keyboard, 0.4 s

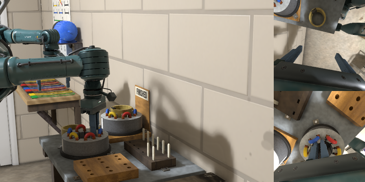R -160 432 1424, 0 100 -1, -36 0 -93, 9. L -357 320 1705, 1 100 1, -92 2 -40, 110. Base. Camera 1367, 0 20 98, 100 2 0

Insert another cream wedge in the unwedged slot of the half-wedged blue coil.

R> f6 s1 x9
